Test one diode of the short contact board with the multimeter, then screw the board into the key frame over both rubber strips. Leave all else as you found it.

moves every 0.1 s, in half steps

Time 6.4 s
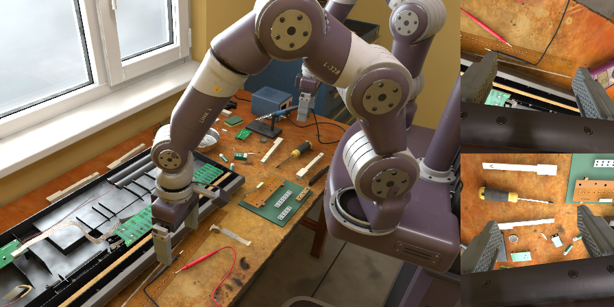C534 R568641515500600500458500409094e591524487 L479645382500600500458500409094e522533381

R503498499 L503498499
B500504498
B501514491
B502529483
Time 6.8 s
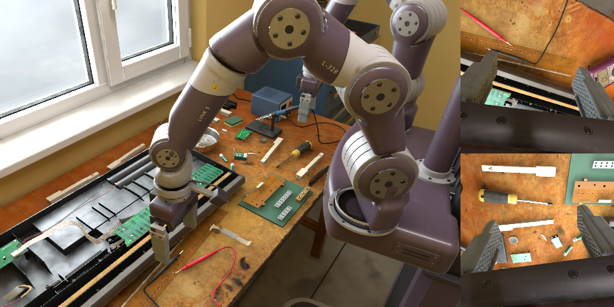C534 R568641514500600500456500410094e590524486 L478644381499600500457499410094e520533380

B503543475
B503553469
B504560464
B505562463
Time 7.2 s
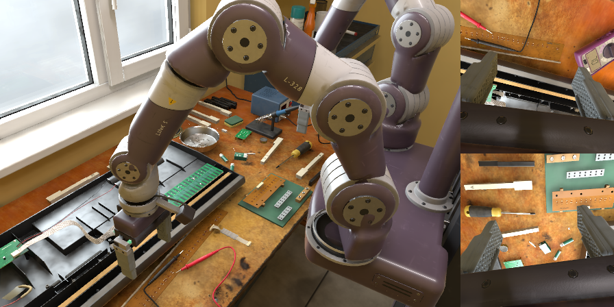C534 R565641495500600500448500415094e586524468 L463645372500600500449500414094e507533369

B505562463
B504557466
B503549471
B502537478
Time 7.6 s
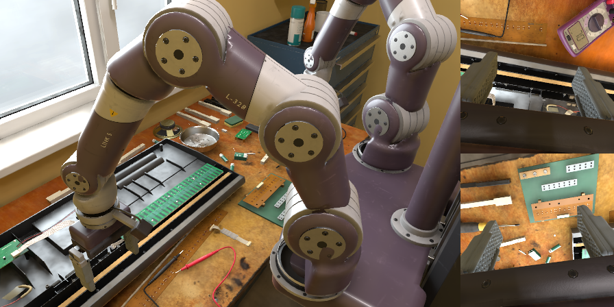C534 R561641479500600501440501420094e579524449 L448645365500600501441500419094e491533358

B501523486
hold
hold
hold
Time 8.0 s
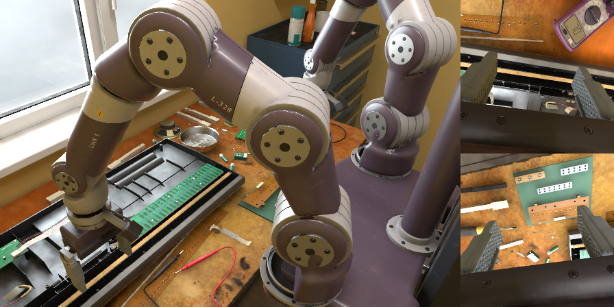C534 R561641477500600500439500421094e577524445 L446645366500600500439500420094e487533356

hold
hold
hold
hold
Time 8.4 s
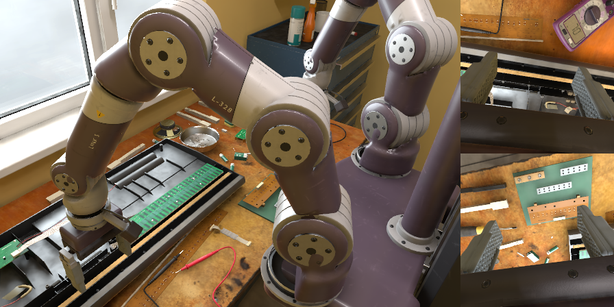C534 R561641476500600500439500421094e577524445 L446645365500600500440500420094e487533355

hold
R492504490496508500460 L506502505502492496460
R475510473491518500460 L513508510502484492460
R452520451485534500460 L521518521503468484460
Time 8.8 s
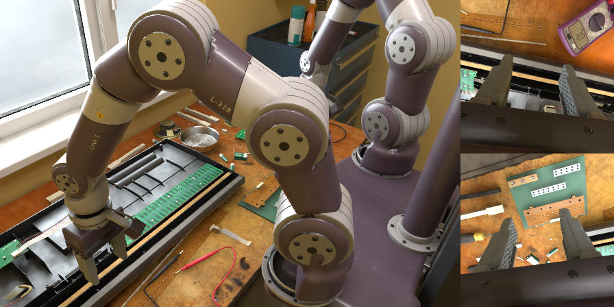C534 R557643473500600496432497427054e576525445 L447646367504600501446503416054e486534356

R433528434479546502476 L530526531506456477472
R422534425475552502500 L532532537508448473500
R419534423473554501500 L533532537508446473500
R417534422472556503500 L533530539508446473500
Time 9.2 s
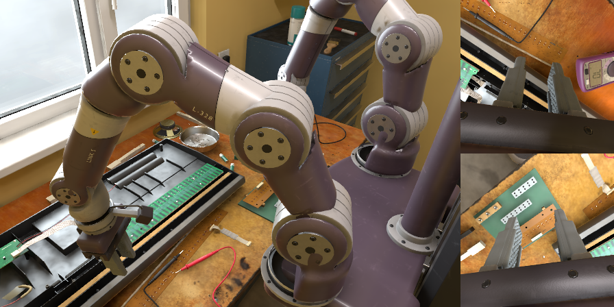C534 R541650458497598480410488458030e565530448 L454653375521597511482514403030e480540358

R417532422472558503500 L534528540508448473500
R417532422472558503500 L536530541508444473500
R414532423472558505500 L535532543509442471500
R413532425473558505500 L534530542511442472500
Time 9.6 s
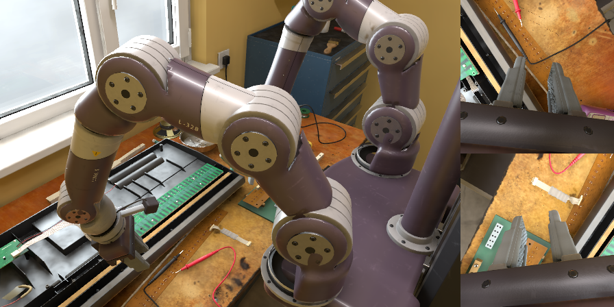C534 R523657442485593466401484500030e553538448 L460660384533591526525519405030e475547360

R413530425473558505500 L532528541511444472500
R415530426474556504500 L530528540508446473500
R414530428472556503500 L529528542508446473500
R414530429472558505500 L529528542510446474500
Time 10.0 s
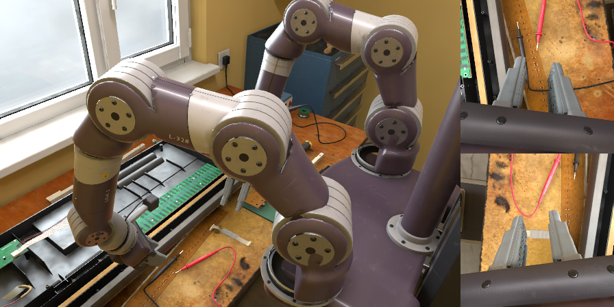C534 R504664427469586459410488541030e543548442 L466666392536582545562515423030e471554360

R414532429473558505500 L526526538509448476500
R415532430474558504500 L520518529507460481500
R419534436477554503500 L514510517504476486500
R436540448480544504500 L507504508503488495500
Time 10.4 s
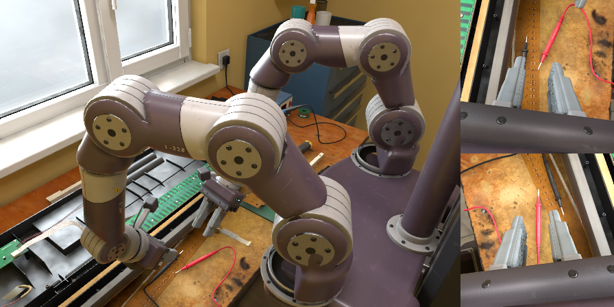C534 R486672413453578460432497574030e536559433 L469670398534575556580508441030e469560360

R457550465485532504500
R479558484492518503500 L504498502
R494560495
R502548501
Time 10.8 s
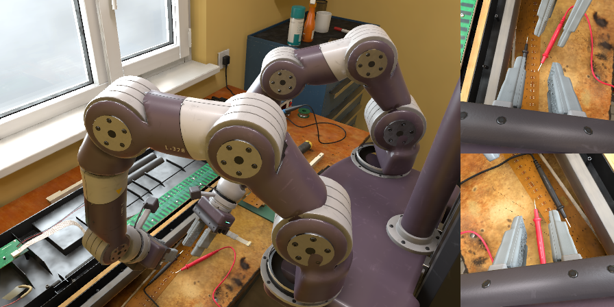C534 R482684409448576461441500580030e531572429 L469670398533575557581509442030e469560360

R504532502
R504514502
hold
hold
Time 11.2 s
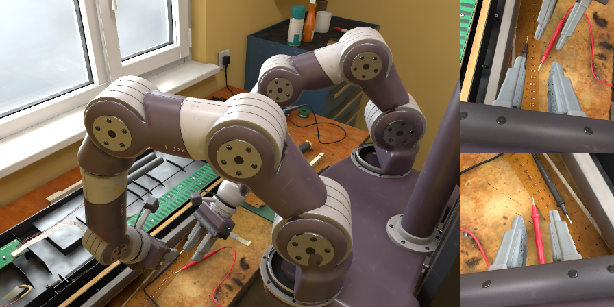C534 R482687409447575461441500581030e530576429 L469670398533575557581509442030e469560360

R503500499
hold
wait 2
R504496500 L504496500
hold
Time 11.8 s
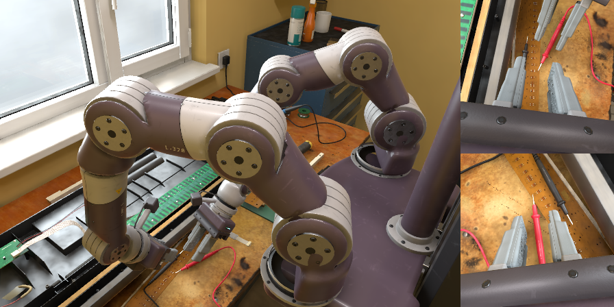C534 R482687409447575461441500581030e530576429 L469670398533575557581509442030e469560360

hold
hold
R502500501500500500492
hold
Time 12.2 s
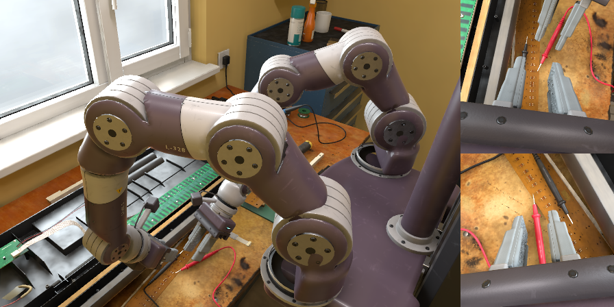C534 R482687409447575461441500581022e530576429 L470670398533575557581509442030e469560360

R501504498
R502506496
R502508496
R502508496
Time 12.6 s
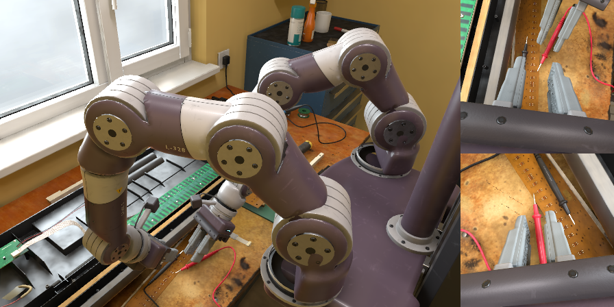C534 R482689409447575461441500581022e530578429 L470670398533575557581509442030e469560360

R502508496
R502508496500502500500
R502508496
R503508497
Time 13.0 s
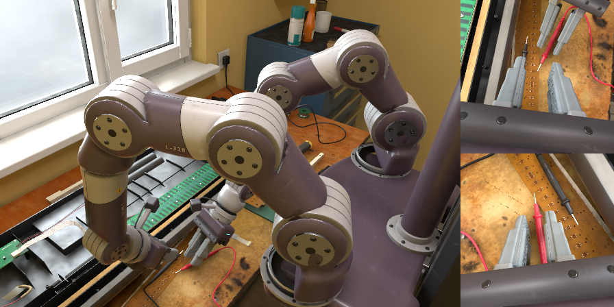C534 R482691408447576462441500581022e530580428 L470670398533575557581509442030e469560360

R503508499
R502510501
R502510501
R502510501
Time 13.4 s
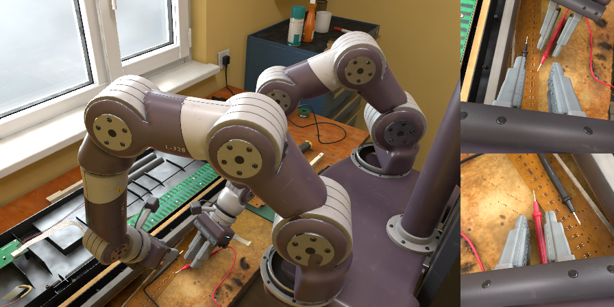C534 R482693408447576462441500581022e529582428 L470670398533575557581509442030e469560360

R502508501
R502508501
R504510500
R502498501
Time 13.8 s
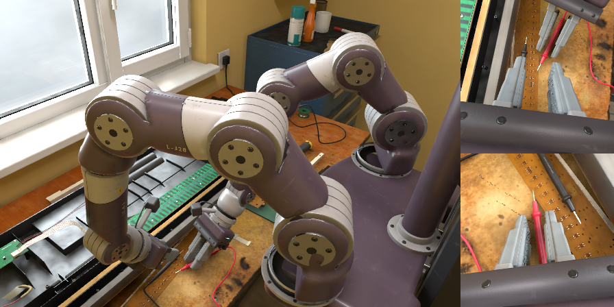C534 R482694408446575461441500581022e529583428 L470670398533575557581509442030e469560360

hold
hold
hold
hold
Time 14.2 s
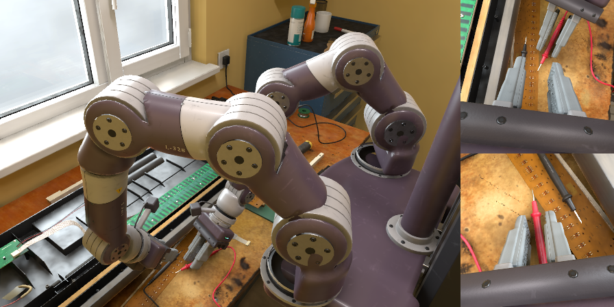C534 R482694408447576462441500581022e529583428 L470670398533575557581509442030e469560360

hold
R503498499500500500478
R504498500
hold
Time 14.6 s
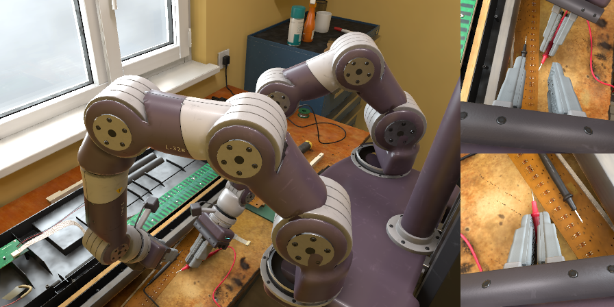C534 R482694408447576462441500581009e529583428 L470670398533575557581509442030e469560360

hold
hold
R502492501
R502484501
R503470499
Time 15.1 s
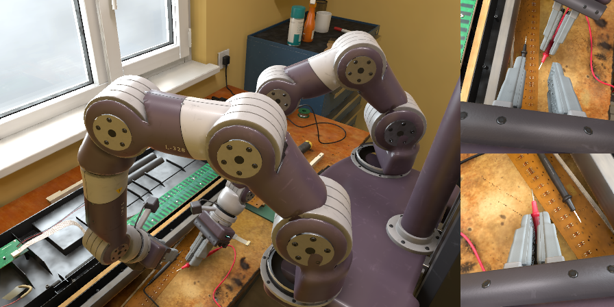C534 R482692408447576462442500581009e529582428 L470670398533575557581509442030e469560360

R503464499
R503474499
R500488500
hold
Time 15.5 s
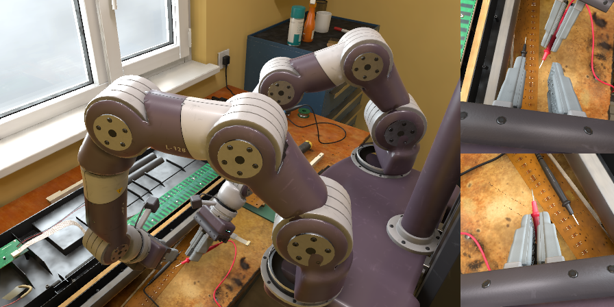C534 R482688408447576462441500581009e530577427 L470670398533575557581509442030e469560360

hold
hold
R503488499
R504474500 L504498502
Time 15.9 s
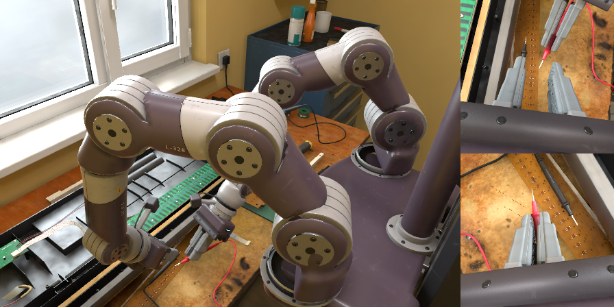C534 R482686408447576462442500581009e531576427 L470670398533575557581509442030e469560360

R505458503 L507500510
R507450508 L512506521500498500500
R518452524499502497500 L519516535
R534462540499504493500 L521526545500496500500
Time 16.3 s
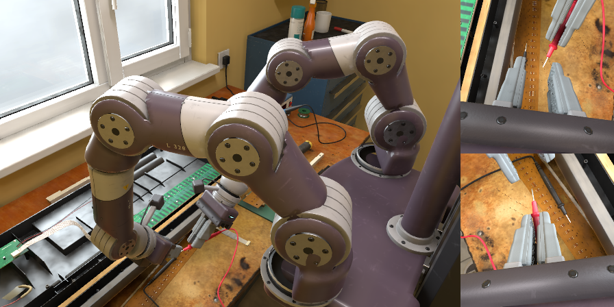C534 R484677411447576462442501582009e534567429 L472672403533575557581508442030e470562364

R553474562497508488500 L515536540
R567486579496510485500 L505546527
R574494587495512482500 L498550514
R576498588497514479500 L494550508
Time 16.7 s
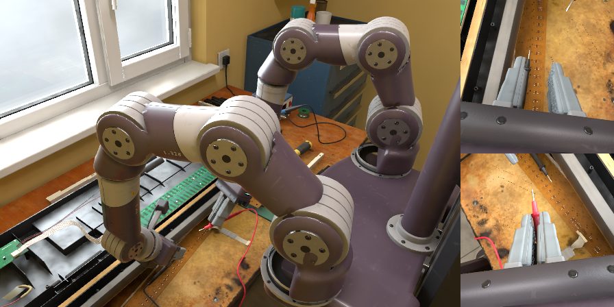C534 R498674427453580463449509586009e539561440 L472682409532575558582508443030e469571369

R574500584497516479500 L494538504
R573502582497516479500 L497522501
R572504579495514478500 L500508500
R572502579496514476500 L500502500
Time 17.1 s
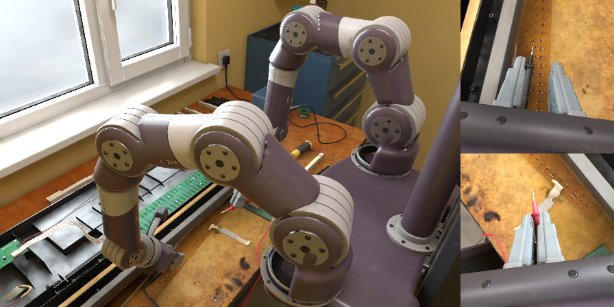C534 R512674444461585465461519590009e545557454 L472686409532575558582508443030e467576370

R574502583496516476500
R575502585497516477500
R575504585497514477500
R571508581497514479500
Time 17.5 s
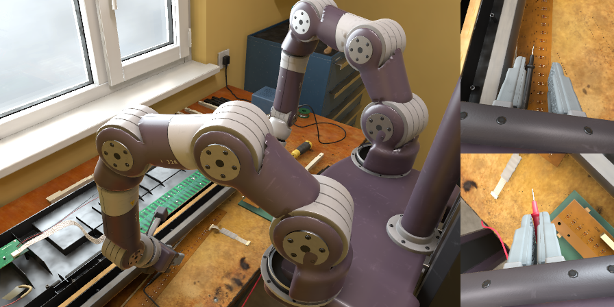C534 R527675461471590466474527593009e552555468 L471687409532575558582509444030e467576370

R560516570499510484500
R547522555500506491500
R538526542500502496500
R531528534
